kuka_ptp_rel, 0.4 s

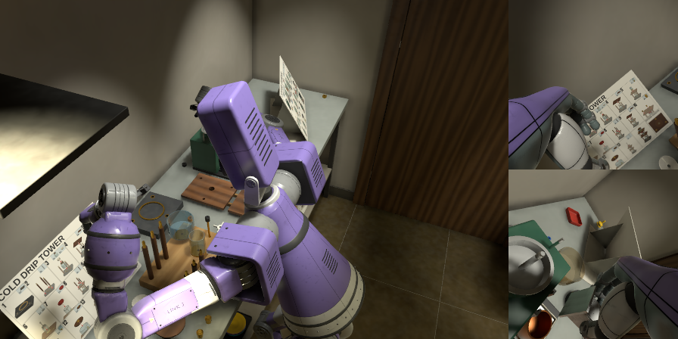R joints 95 60 -52 60 29 -111 63, 464 -609 235, -37 -1 -93, 4 -100 -1, 23, tips 15 27 124, 24 65 125, 6 65 125, -10 43 56. L joints 104 59 -26 123 83 -114 43, 418 250 440, 1 0 -100, -99 15 -1, 43, tips 15 -18 124, 24 -75 126, 6 -76 125, -10 -40 66. Torso joints 422. Base. Camera -234 834 1313, 29 -71 -64, -92 -38 1

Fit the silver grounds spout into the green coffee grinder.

R: PTP_REL {A1 0.72, A2 -1.39, A3 -0.32, A4 -3.49, A5 -1.12, A6 0.98, A7 -0.21}
R: GRIP(7.8)
L: PTP_REL {A1 0.01, A2 -0.07, A3 -0.07, A4 -0.07, A5 -0.09, A6 0.01, A7 -0.04}
L: GRIP(42.1)
